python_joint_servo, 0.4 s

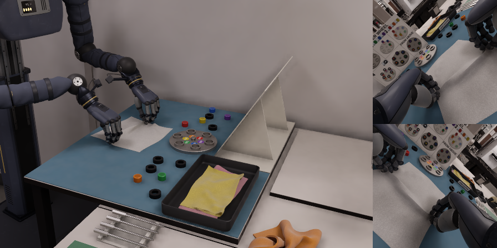R joints 18 16 -64 98 -10 -67 56, 436 20 14, 7 2 -100, 97 24 7, 0, tips 15 41 123, 21 55 125, 4 56 124, -12 53 121, -27 55 109. L joints -14 16 -9 111 8 -53 7, 432 208 14, 8 -1 -100, -99 14 -8, 0, tips 16 -42 123, 21 -55 125, 4 -53 124, -12 -51 122, -28 -53 109. Torso joints 770. Base. Camera 1391 -921 670, -51 75 -41, 82 57 2
right.servo_j([0.320, 0.273, -1.112, 1.717, -0.168, -1.169, 0.973])
right.gripper.move(0.000)
right.move_thumb(0.015, 0.041, 0.123)
right.move_index(0.021, 0.055, 0.125)
right.move_middle(0.004, 0.056, 0.124)
right.move_ring(-0.012, 0.053, 0.121)
right.move_little(-0.027, 0.055, 0.109)
left.servo_j([-0.238, 0.272, -0.162, 1.940, 0.136, -0.934, 0.129])
left.gripper.move(0.000)
left.move_thumb(0.016, -0.042, 0.123)
left.move_index(0.021, -0.055, 0.125)
left.move_middle(0.004, -0.053, 0.124)
left.move_ring(-0.012, -0.051, 0.122)
left.move_little(-0.028, -0.053, 0.109)
torso.move(0.770)
base.move(0.000, 0.000, 0.000)

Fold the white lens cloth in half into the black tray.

right.servo_j([0.320, 0.274, -1.110, 1.718, -0.168, -1.169, 0.971])
right.move_thumb(0.016, 0.048, 0.120)
right.move_index(0.021, 0.052, 0.124)
right.move_ring(-0.012, 0.052, 0.121)
left.servo_j([-0.239, 0.273, -0.161, 1.945, 0.136, -0.938, 0.130])
left.move_thumb(0.016, -0.047, 0.121)
left.move_index(0.021, -0.051, 0.123)
left.move_ring(-0.012, -0.050, 0.122)
